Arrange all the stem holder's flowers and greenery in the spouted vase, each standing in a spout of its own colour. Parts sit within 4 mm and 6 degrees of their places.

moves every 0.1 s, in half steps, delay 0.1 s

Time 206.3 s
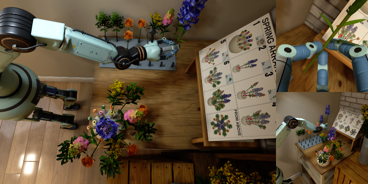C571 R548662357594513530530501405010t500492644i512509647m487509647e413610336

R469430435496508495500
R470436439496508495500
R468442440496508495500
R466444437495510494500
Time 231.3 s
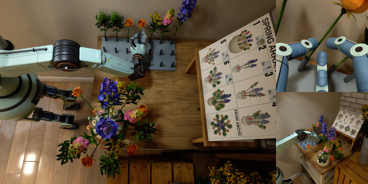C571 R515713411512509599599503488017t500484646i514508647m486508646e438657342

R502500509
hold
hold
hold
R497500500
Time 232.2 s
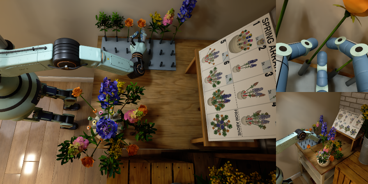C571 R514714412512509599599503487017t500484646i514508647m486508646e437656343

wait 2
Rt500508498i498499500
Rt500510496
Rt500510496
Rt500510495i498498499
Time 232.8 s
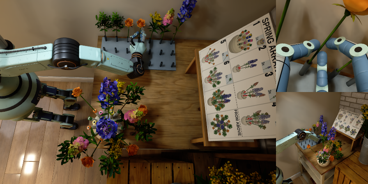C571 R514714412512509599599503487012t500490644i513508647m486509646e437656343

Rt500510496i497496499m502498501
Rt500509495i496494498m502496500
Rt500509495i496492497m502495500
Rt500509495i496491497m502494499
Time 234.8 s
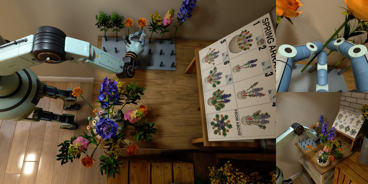C571 R515699400540507591592492461009t500493644i512508648m487508647e429631338

R504498449495536488500
R504498449495536491500
R502496449495534491500
R499496449495534491500
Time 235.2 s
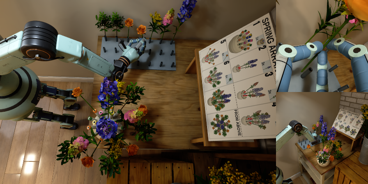C571 R516699388563506577577484438009t500493644i512508648m487508647e424624337

R497496447494536492500
R495496444492536491500
R492494444492536491500
R489494447492536494500
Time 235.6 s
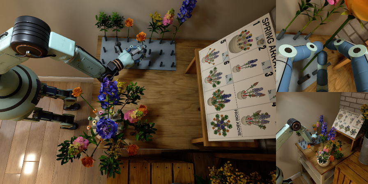C571 R516698375581505558557476422009t500493644i512508648m487508647e421619337

R485492448492536494500
R482490447491536492500
R479492447491536492500
R476490444488536492500
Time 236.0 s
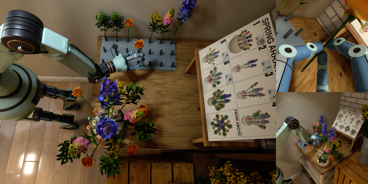C571 R513696362594503534533467411009t500493644i512508648m487508647e417615338

R474488444488534492500
R471488446489536493500
R469486448489536493500
R468486449489534493500
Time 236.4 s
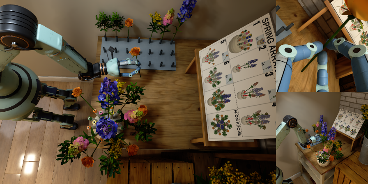C571 R507694349600501508508458409009t500493644i512508648m487508648e414611340

R466486447486534493500
R463486447486536493500
R463484450489536493500
R462484451489536493500
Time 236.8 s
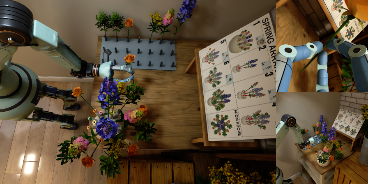C571 R499691336598496483483450415009t500493644i512508648m487508648e412610342

R460484455488536495500
R458484457489536493500
R457484458491536495500
R459486464491534495500
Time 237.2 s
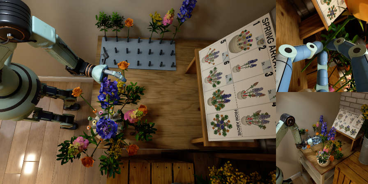C571 R489687325590490458461444427009t500493644i512508648m487508648e412609345

R463490468493530495500
R475496477496522495500
R487500485497512497500
R495502491499506498500
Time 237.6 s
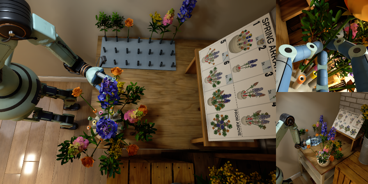C571 R482686318581486443447441439009t500493644i512508648m487508648e412610346

hold
hold
hold
R502500499500502500500
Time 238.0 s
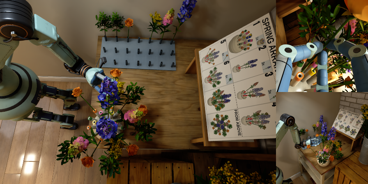C571 R482686317580485442445441440009t500493644i512508648m487508648e413610347

R500502497501504502500
R499504496504504502500
R499504496505504503500
R499504496504504505500
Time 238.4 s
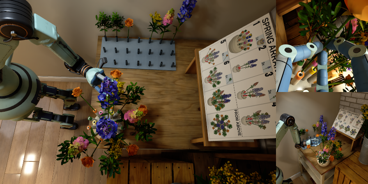C571 R482687317578488439445442440009t500493644i512508648m487508648e412610347

R498506494
R498508494
R499510493
R499510493
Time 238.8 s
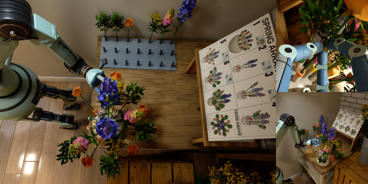C571 R481688315578489438445442441009t500493644i512508648m487508648e413611346

R498508494
R498508494
R498508494
R498508494
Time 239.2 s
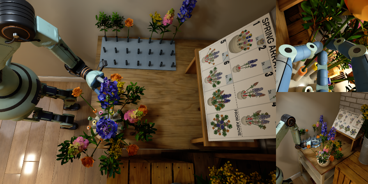C571 R481690314578489438445442441009t500493644i512508648m487508648e414612346

R499510496
R499510496
R499508493
R499508493
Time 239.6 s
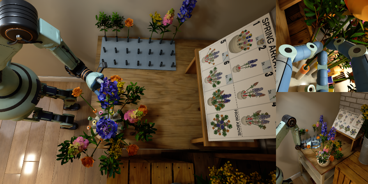C571 R480692313578489438445442441009t500493644i512508648m487508648e415613345

R498508494
R498508494
R498508494
R498510494
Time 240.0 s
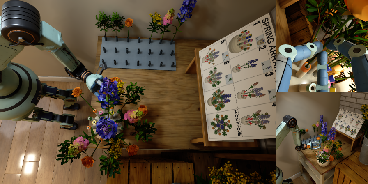C571 R480694311578489438445442441009t500493644i512508648m487508648e417615345

R498510494
R499508493
R499508493
R498508494
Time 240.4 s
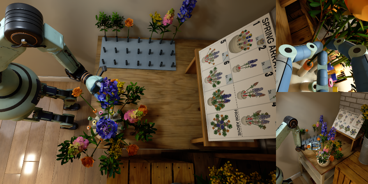C571 R480696310578489438445442441009t500493644i512508648m487508648e418616344

R498508494
R498510494
R500500500
hold
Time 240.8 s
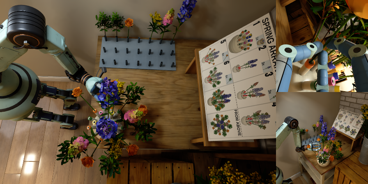C571 R479697309578489438445442441009t500493644i513508648m487509647e419617344

hold
hold
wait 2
Rt500508496i499499499m500499499
Rt500503499i500499500
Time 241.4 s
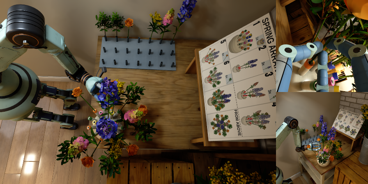C571 R479697309578489438445442441010t500493644i513509648m487509647e419617344

R499500498t500499500i501500500m499500500
Rt500496500i502500500m498500500
Rt500496500i503500500m497501500
Rt500498500
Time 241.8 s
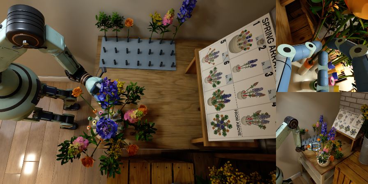C571 R479697309578489438445442441014t500490644i514510648m485510647e419617344

Rm499500500
hold
hold
hold
R491500508
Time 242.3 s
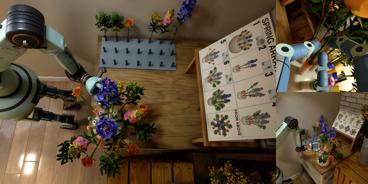C571 R479697309578489438445442441017t500489644i516510648m484510647e419617344

R482502515
R481506521500498500500
R485508526501494502500t500498501i500500499m501499500
R500510537505488503500t500496502i499499499
